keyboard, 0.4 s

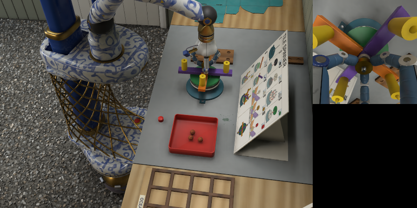R 119 1115 1216, -1 100 0, 2 0 100, 25, tips 0 -22 131, 17 9 131, -18 9 131. Base. Camera 1228, -5 73 68, 100 7 0

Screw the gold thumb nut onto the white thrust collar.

> d1 s1 e48 x15
